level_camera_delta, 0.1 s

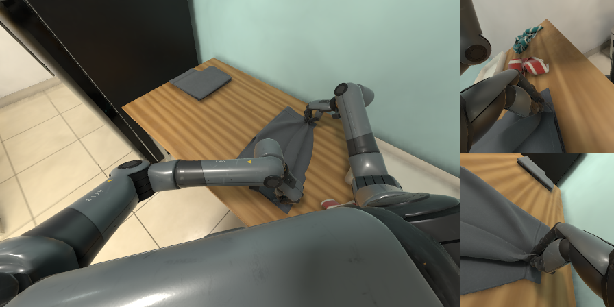R 385 557 538, 0 100 0, -62 0 78, 0, tips 16 35 124, 24 51 125, 6 52 126, -13 48 121. L 187 554 153, 0 100 0, -87 0 50, 0, tips 15 -37 124, 24 -50 125, 6 -51 125, -13 -48 121. Base. Head -12 58. Camera 1387, 0 85 53, 100 0 0

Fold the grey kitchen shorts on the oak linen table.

R503503497500500500499t507543477i498474486m500485492r500500499 L504504496500500500500t508458477i498525487m500513493r500499500 B500500500
